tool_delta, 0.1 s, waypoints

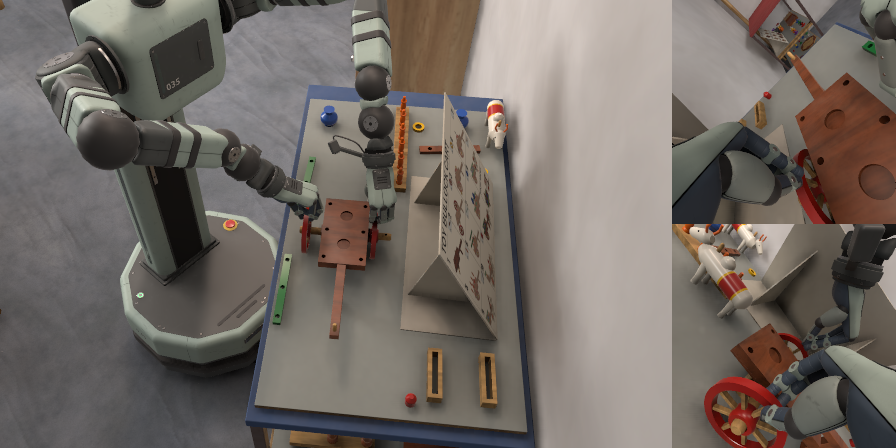R -42 1058 869, 14 99 -1, 99 -14 -3, 6, tips 11 27 104, 19 46 105, 4 45 105, -9 36 47. L 95 1048 853, 0 100 0, -17 0 99, 0, tips 12 -36 104, 18 -41 105, 3 -40 104, -10 -42 102. Base. Camera 1171, 1 78 62, 100 -2 0

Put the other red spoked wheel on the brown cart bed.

R500516501497500499494t500511497i499496499m500492496r500500500 L500501504501499500500t503490496i499505497m501501499r500500500 B500500500
